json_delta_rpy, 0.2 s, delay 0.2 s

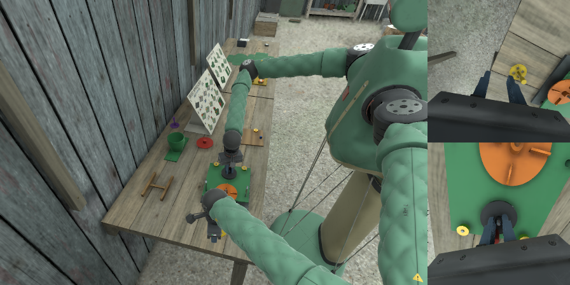R 584 108 71, 0 0 -100, 88 48 0, 16. L 571 479 121, 0 -1 -100, 19 -98 1, 36. Base. Camera 484 890 944, 17 -73 -66, -97 -24 2

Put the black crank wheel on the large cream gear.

{"right": {"position": {"x": -0.2, "y": -0.2, "z": 0.7}, "grip": 0.27}}
